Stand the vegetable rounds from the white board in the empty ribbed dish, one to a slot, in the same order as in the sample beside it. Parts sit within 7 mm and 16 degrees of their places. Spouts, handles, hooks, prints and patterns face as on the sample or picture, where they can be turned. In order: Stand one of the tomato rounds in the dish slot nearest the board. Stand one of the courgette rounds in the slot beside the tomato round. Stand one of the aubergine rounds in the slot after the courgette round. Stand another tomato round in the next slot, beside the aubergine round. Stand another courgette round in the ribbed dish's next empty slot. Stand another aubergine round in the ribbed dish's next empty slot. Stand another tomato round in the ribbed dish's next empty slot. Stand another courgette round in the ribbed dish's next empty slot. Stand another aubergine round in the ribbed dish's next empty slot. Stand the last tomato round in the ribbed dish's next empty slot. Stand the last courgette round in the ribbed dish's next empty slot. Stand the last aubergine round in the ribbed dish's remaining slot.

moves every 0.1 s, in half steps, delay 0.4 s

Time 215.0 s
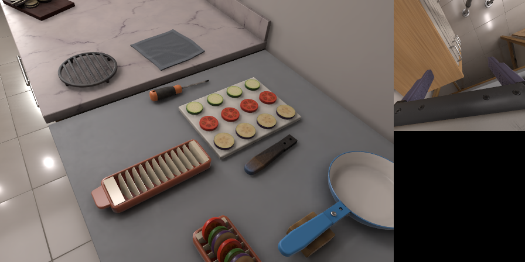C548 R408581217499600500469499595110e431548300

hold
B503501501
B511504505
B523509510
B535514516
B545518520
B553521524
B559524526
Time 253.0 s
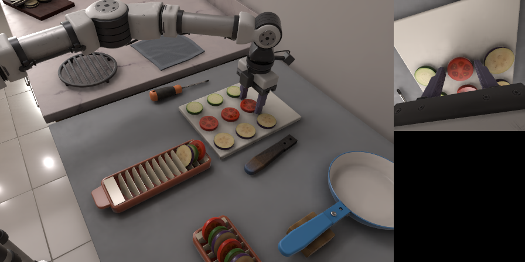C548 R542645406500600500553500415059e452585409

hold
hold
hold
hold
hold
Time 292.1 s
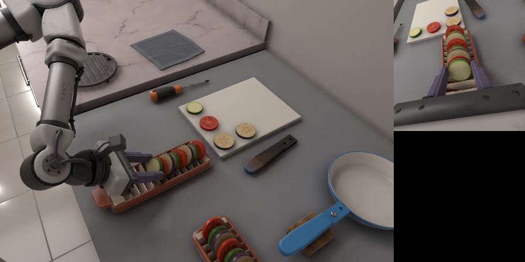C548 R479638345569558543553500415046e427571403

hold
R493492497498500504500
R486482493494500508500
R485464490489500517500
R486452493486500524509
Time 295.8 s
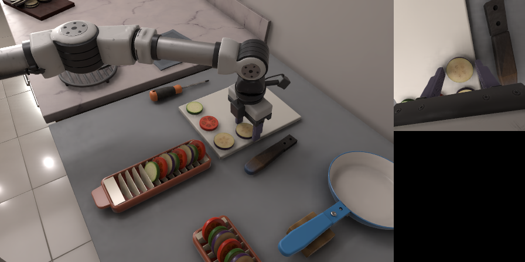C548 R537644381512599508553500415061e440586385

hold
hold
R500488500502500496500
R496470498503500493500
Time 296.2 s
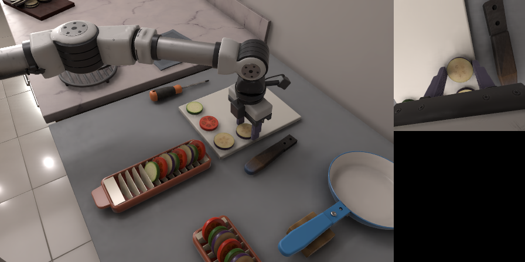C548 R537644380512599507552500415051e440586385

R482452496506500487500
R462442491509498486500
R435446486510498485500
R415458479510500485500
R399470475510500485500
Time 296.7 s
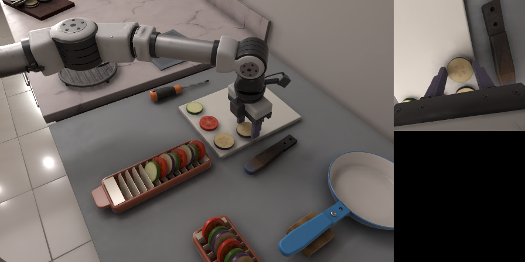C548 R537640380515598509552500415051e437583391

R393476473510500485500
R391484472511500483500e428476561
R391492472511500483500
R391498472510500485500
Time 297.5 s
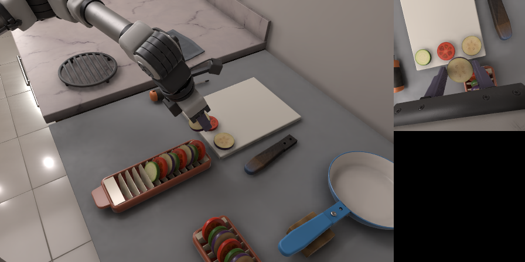C548 R502627371537590523553500415051e412571417

R401500474510498485500
R426502479508498488500
R452502485505500494500
R477502493
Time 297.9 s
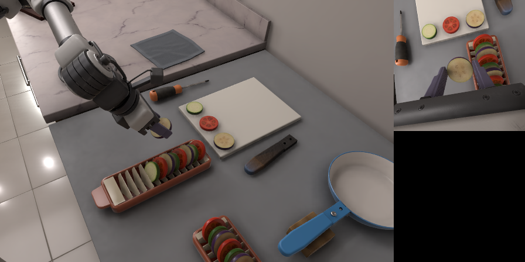C548 R477627365549582530552499415051e400565423

R492500498
hold
hold
R507500495502500496500
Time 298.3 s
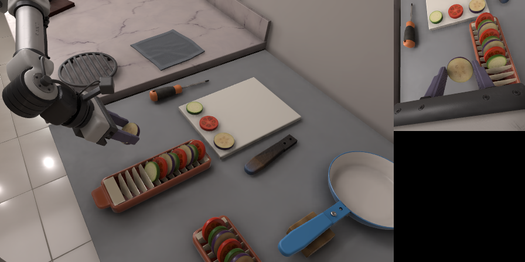C548 R463627361555577534553500415051e398563423

R514502485506500492500
R527504471511500483500
R539504461514500476500
R550504453518500471500
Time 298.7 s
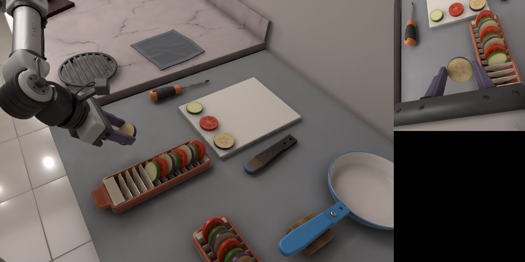C548 R462627361555577534553500415051e398563423

R551506449519500469500
R548506452516500472500
R538508458514500476500
R519516469510500485500e548498441
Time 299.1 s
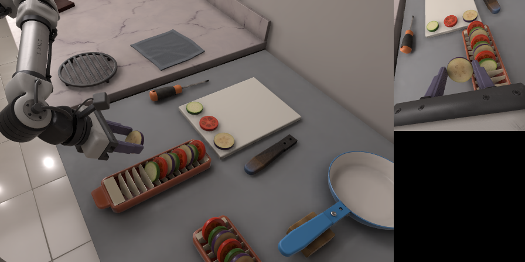C548 R470628354566563541553500415051e414563413

R502528479506500492500e535490450
R491532487502500496500e524496465
R487534489e519512480
R485530490e515512483
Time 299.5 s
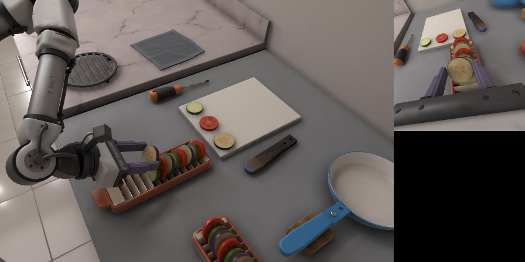C548 R478631345575547547553500415051e428565399

R486526491500500500508e514506480
R492514494e509500486
R496506498e503498493
hold
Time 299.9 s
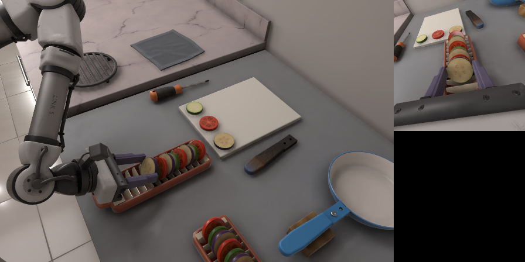C548 R476637343576545547553500415051e432566393

hold
hold
R495492496497500505500
R488484492496500509500
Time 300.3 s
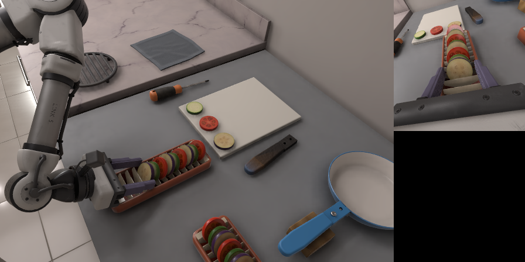C548 R475639342576545547553500415059e434566391

R484466492490500515500
R486454493484500523500
R495450502482500529500
R508458515483500530500
R533474538482500529500
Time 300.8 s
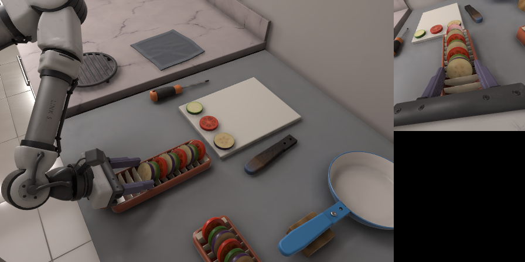C548 R473637341574549546553500415059e431563394

R552490558481500531500
R561498572480500532500
R564500573480500532500
R564500573480500532500
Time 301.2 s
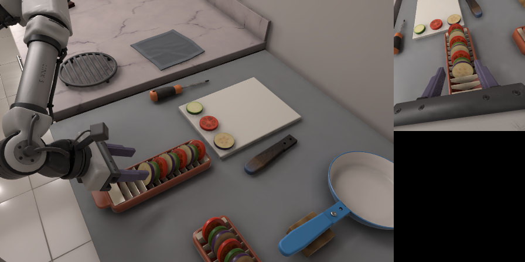C548 R473628342562568539553500415059e420559405

R564500573480502532500
R564504573481502531500
R564508573481500531500
R564516573480500532500
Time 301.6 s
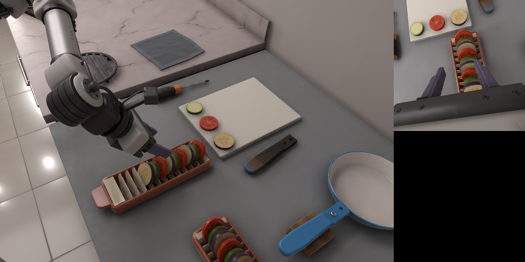C548 R484627355546584529553500415059e412562414

R564526573480500532500
R559532566482500527500
R551530556486500524500
R536522540491500518500
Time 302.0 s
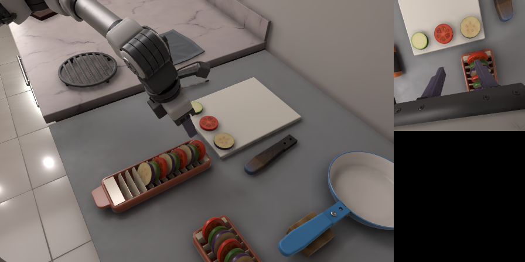C548 R499628372523596514553500415059e414570415

R522514524495500511500
R509506513
hold
hold
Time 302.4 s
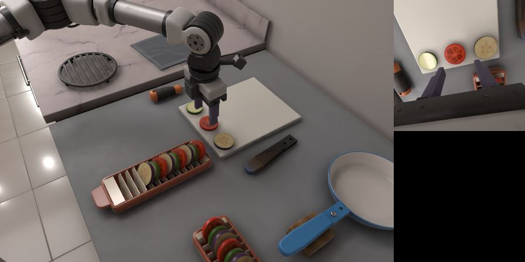C548 R511634385503600501553500415059e424577408

hold
R500520500
R498538499
R498548499
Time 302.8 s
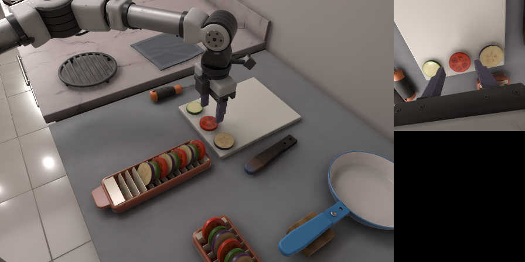C548 R513635387500600500553500415059e425578407

R500540500
R500524500
hold
hold
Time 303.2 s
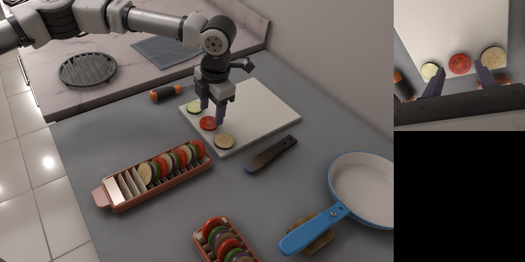C548 R512640387500600500553500415059e425581408

R500500500500500500485
hold
hold
hold
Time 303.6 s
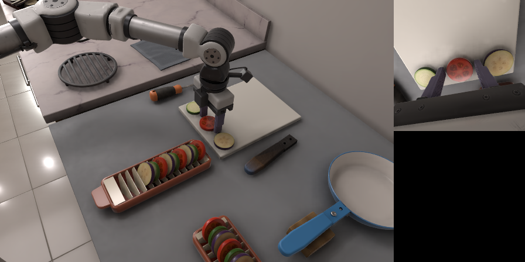C548 R512645387500600500553500415059e425583408

hold
hold
hold
hold
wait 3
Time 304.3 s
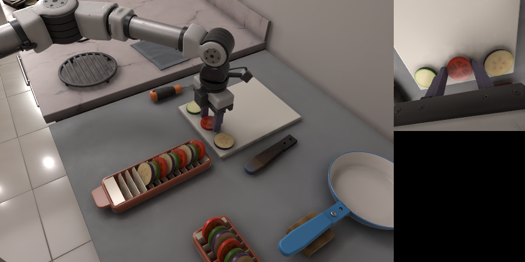C548 R512645387500600500553500415049e425583408

R500490500501500498500
R498478499503500495500
R491460496505500489500
R480452490509500486500
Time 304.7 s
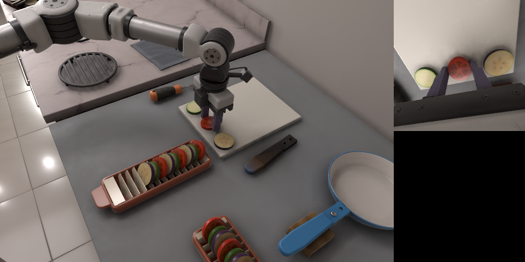C548 R512645387500600500553500415045e425583408

R459458480511500483500
R436474467511500483500
R419482461511500481500
R414484458511500481500
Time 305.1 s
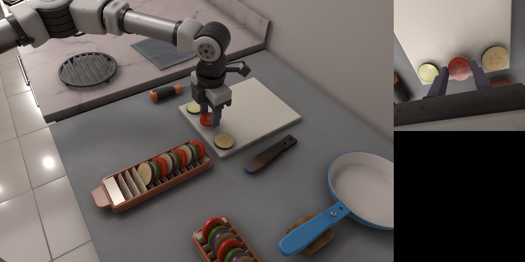C548 R510638386507600504553500415045e421578411

R413484455512500479500e442474532
R414484454512500479500
R413484455511500481500
R414484456513500482500
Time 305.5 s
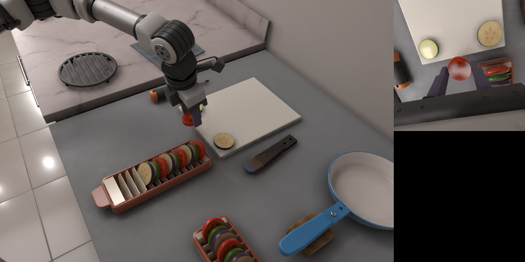C548 R495633378520597512553500415045e408570420

R420486459512500484500
R429488463510500485500
R450492476506500487500
R468494484503500493500
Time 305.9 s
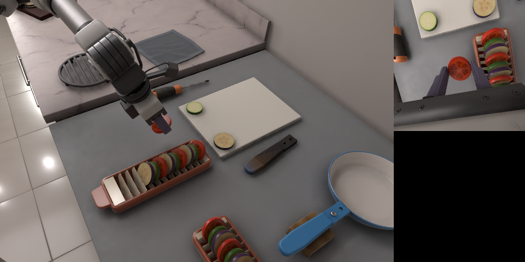C548 R477629369534592521553500415045e398564424

R486498493
hold
hold
R503502493504500497500
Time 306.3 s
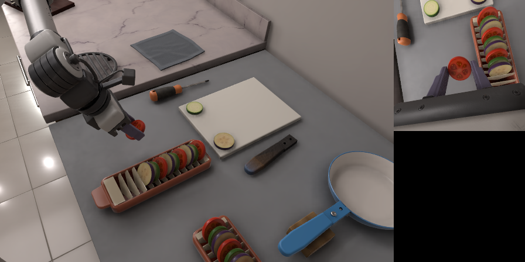C548 R466627363543587526553499415045e395560424

R508502484506500492500
R516504468510500485500e548514479
R523506458513500477500e568528471
R526510446518500473500e586526455
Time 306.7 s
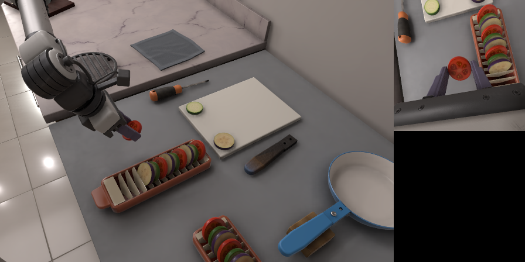C548 R465627363543586527553500415045e396560424

R528510442519500469500e591508435
R527508440519500469500
R524508445516500472500e579488420
R516516459512500479500e560492436
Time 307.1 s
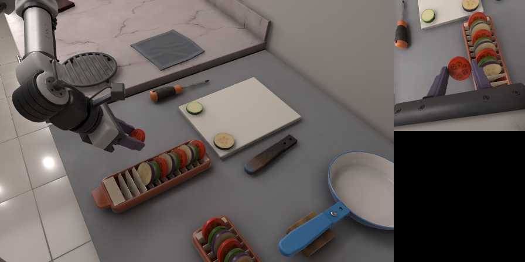C548 R469629355555576534553500415045e409564417

R505524471508500488500e543506452
R494530481503500495500e529518467
R488532488501500498500e520522481
R485530490
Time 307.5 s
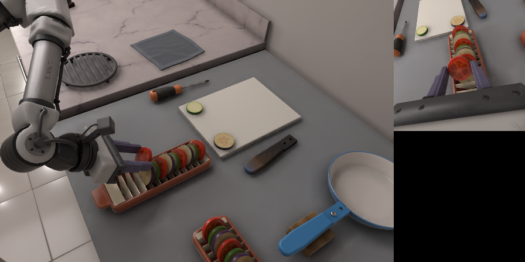C548 R474631344568560543553500415045e425562402

R486524493500500500511
R491514496
hold
R500502500
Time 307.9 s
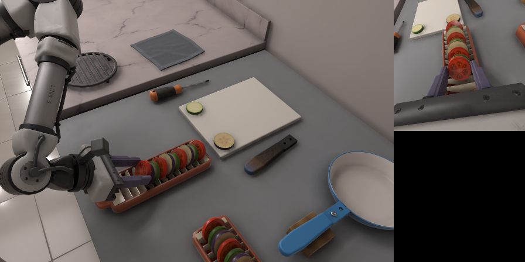C548 R472638341569557544553500415045e430567397

hold
hold
hold
R495492497498500504500
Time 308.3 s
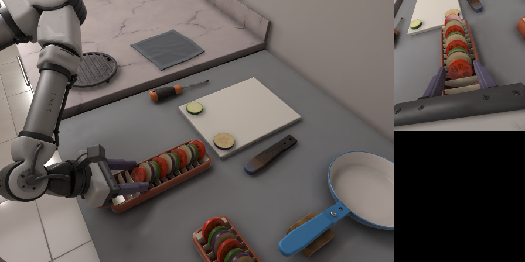C548 R471639340570557543553500415056e431568397

R488482492496500509500
R483464489489500517500
R484452492483500525500
R495450506482500529500
R510460525482500527500
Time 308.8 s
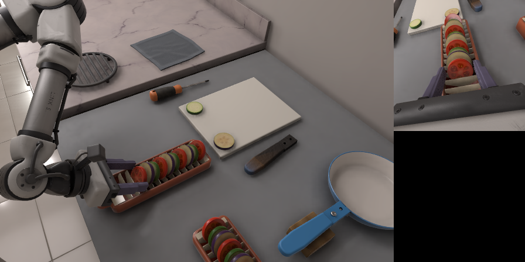C548 R470638339568560543553500415056e430567397

R528476556484500528500
R543492581485500526500
R551500596483500525500
R553502597483500525500
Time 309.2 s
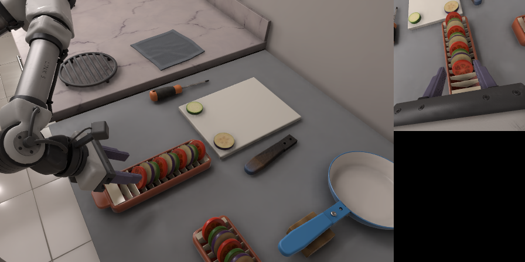C548 R469628340555576535553500415056e421564407

R553502597482500527500
R553506597485500526500
R553512597485500526500
R551518596485500526500
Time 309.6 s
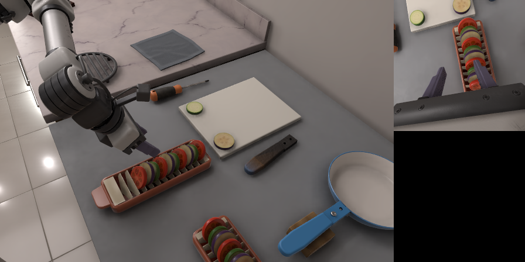C548 R479627358539589525553500415056e407568420

R552522594483500525500
R550524593483500525500
R549522588486500524500
R544520579488500521500
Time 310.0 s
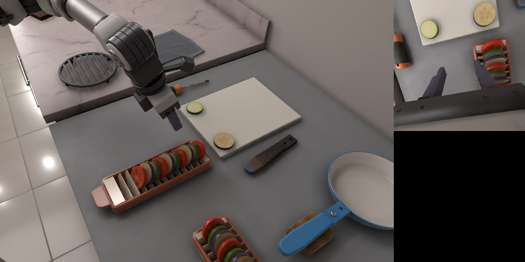C548 R490630378521597514553500415056e404573423

R532514558491500514500
R519510538496500509500
hold
R502500505
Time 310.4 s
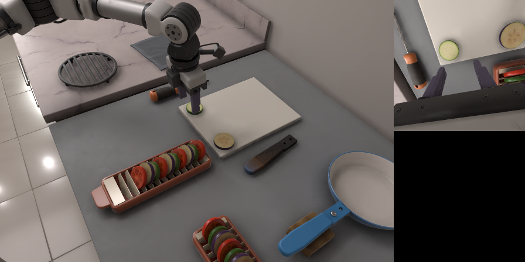C548 R499634395506600504553500415056e409578421

hold
hold
R502518501
R502536501
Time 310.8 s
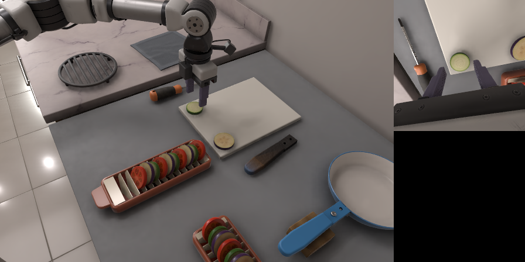C548 R502636401500600500553500415056e414580417

R501546498
R501542498
R500526500
hold
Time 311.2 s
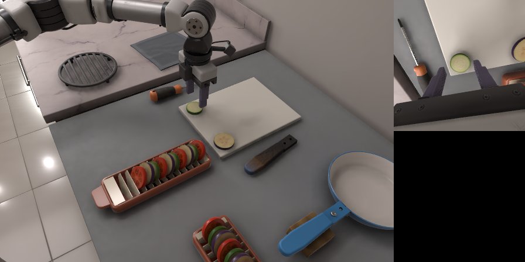C548 R503638402500600500553500415056e414580418

hold
R500500500500500500488
hold
hold
